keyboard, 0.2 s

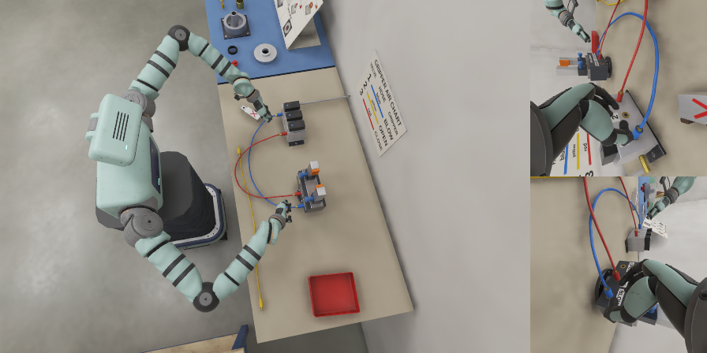R 106 1134 222, 62 78 2, -4 1 100, 14, tips 14 21 90, 14 58 91, 5 37 62. L 24 1137 684, 58 79 19, -31 0 95, 14, tips 14 -21 91, 14 -57 91, 5 -37 63. Base. Camera 1227, 0 95 32, 100 0 0

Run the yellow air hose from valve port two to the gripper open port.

R> a12 r2 s29 e8 L> a14 r2 s15 q8
